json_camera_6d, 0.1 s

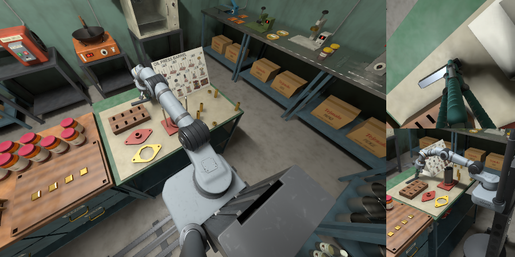R -358 -253 1023, -18 22 96, 82 -50 27, 3. Base. Camera 746, 0 -56 -83
{"arm": {"position": [-0.358, -0.253, 1.023], "rotation": [-0.535, -0.840, 0.087, 0.824, -0.497, 0.271], "gripper": 0.003}, "base": [0.000, 0.000, 0.000]}

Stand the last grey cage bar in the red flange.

{"arm": {"position": [-0.339, -0.251, 1.035], "rotation": [-0.446, -0.885, 0.131, 0.885, -0.415, 0.212], "gripper": 0.006}, "base": [0.000, 0.000, 0.000]}
